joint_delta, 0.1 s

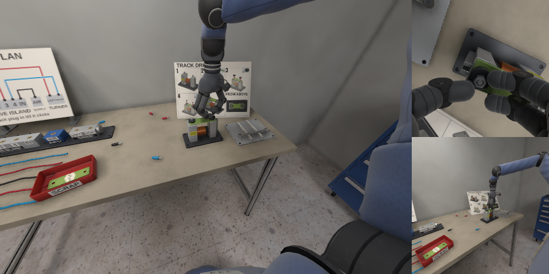R joints 140 35 -123 119 -69 34 55, 641 -173 120, 0 0 -100, -41 91 0, 12, tips 0 -18 158, 15 17 160, -15 16 160. Torso joints 458. Base. Head -14 40. Camera 137 -25 434, 74 -18 -64, -24 -97 0

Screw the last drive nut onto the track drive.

R512492485502518507252499t500499500i500500500m500499499 B500500500
